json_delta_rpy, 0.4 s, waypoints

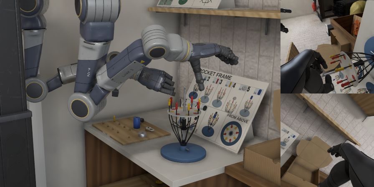R 380 -360 377, 57 -9 -82, 81 -14 58, 96, tips 15 -12 123, 21 106 124, 4 106 125, -13 107 122, -28 104 102. L 486 -61 244, 86 -12 -50, 13 99 -1, 8, tips 17 -31 106, 18 -64 108, 6 -44 74, -10 -40 65, -22 -39 58. Base. Camera -487 -1110 597, 60 76 -24, 78 -62 0

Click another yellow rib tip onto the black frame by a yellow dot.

{"right": {"position": {"x": 0.2, "y": -0.6, "z": -0.2}, "rotation": {"roll": 0.4, "pitch": 0.2, "yaw": 0.1}}, "left": {"position": {"x": -1.0, "y": 0.6, "z": 8.4}, "rotation": {"roll": -5.0, "pitch": 10.1, "yaw": 12.7}, "thumb": {"thumb_x": 0.0, "thumb_y": 0.1, "thumb_z": 0.0}, "index": {"index_x": 0.0, "index_y": 0.1, "index_z": -0.1}, "middle": {"middle_x": -0.1, "middle_y": -0.1, "middle_z": 0.3}, "ring": {"ring_x": 0.0, "ring_y": 0.1, "ring_z": 0.5}, "little": {"little_x": 0.2, "little_y": -0.4, "little_z": 1.3}}, "base": {"forward": 0.5, "left": 0.2, "turn_left": 0.0}}
